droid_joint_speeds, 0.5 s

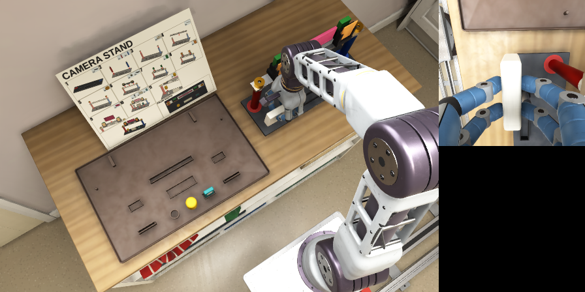R joints 17 13 119 1 48 -17, 699 -123 171, 0 2 -100, 100 -1 0, 16, tips 18 -16 146, 18 16 146, -18 16 146, -18 -16 146. Torso joints 420. Camera 418 272 1097, 29 -19 -94, -54 -84 0

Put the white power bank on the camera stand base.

[0.51, 0.30, -0.29, 0.00, -0.02, -0.53, 0.99, 0.000, 0.000, 0.000, 0.000, 0.000, 0.000, 0.000, 0.000, 0.000, 0.000, 0.000, 0.000, 0.000]
